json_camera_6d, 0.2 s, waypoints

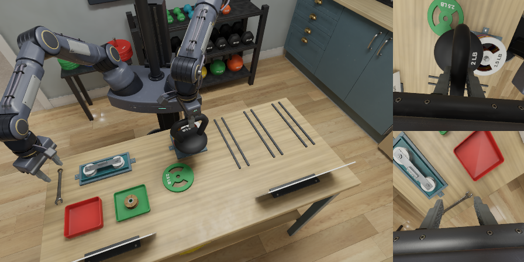R -486 134 757, 3 64 77, -23 75 -61, 54. L -26 -35 823, 3 64 77, -42 -69 59, 26. Base. Camera 874, -3 -64 -77
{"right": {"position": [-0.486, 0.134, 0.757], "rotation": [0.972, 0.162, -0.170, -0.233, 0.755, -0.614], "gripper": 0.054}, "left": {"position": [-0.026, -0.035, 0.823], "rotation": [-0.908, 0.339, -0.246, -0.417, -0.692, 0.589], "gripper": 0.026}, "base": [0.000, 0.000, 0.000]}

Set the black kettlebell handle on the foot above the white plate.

{"right": {"position": [-0.486, 0.134, 0.757], "rotation": [0.972, 0.161, -0.170, -0.233, 0.754, -0.614], "gripper": 0.054}, "left": {"position": [-0.039, -0.070, 0.857], "rotation": [-0.900, 0.353, -0.257, -0.436, -0.688, 0.580], "gripper": 0.000}, "base": [0.000, 0.000, 0.000]}
